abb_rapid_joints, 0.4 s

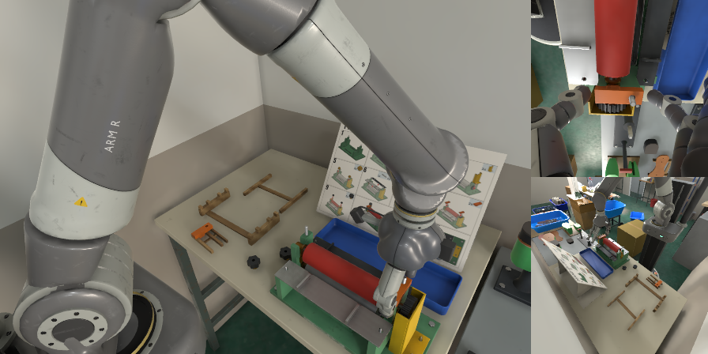R joints 34 23 -6 115 -8 47 -49, 434 -309 1001, 2 -1 -100, 99 -11 2, 80, tips 0 -53 176, 30 115 165, 0 50 178, -30 116 164. Torso joints 818. Base. Camera 16 -368 1518, 64 54 -55, 59 -80 -10
MoveAbsJ [34.3,23.1,-6.3,115.3,-7.8,47.1,-49.4], vmax, fine, tool0;
g_MoveTo 79.6;
Set_thumb [0.0,-52.6,175.7];
Set_index [30.3,114.8,165.0];
Set_middle [0.0,50.3,178.0];
Set_ring [-30.3,116.2,164.4];
Set_torso [818.3];
Set_base [0.0,0.0,0.0];

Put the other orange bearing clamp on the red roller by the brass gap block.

MoveAbsJ [34.3,22.9,-6.4,115.2,-7.9,47.3,-49.5], vmax, fine, tool0;
g_MoveTo 80.6;
Set_thumb [0.0,-53.1,175.7];
Set_index [30.3,123.9,157.0];
Set_ring [-30.3,123.0,158.9];
